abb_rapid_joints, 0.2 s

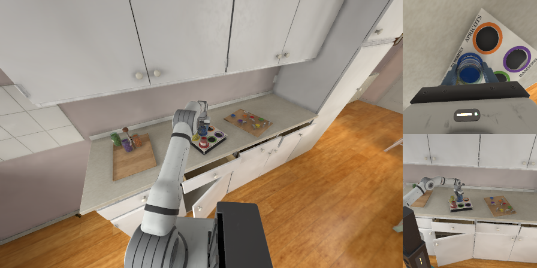R joints 97 63 52 0 55 0, -40 -756 82, -3 -17 -99, -99 13 1, 55. Torso joints 587. Base. Head -87 41. Camera -72 65 742, 4 -75 -66, -100 -5 0
MoveAbsJ [97.5,62.6,52.2,-0.4,55.4,0.2], vmax, fine, tool0;
g_MoveTo 55.4;
Set_torso [587.3];
Set_base [0.0,0.0,0.0];
Set_head [-86.9,40.9];

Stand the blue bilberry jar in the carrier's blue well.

MoveAbsJ [97.4,62.5,52.5,-0.4,55.2,0.3], vmax, fine, tool0;
g_MoveTo 70.4;
Set_base [-0.3,0.0,0.0];
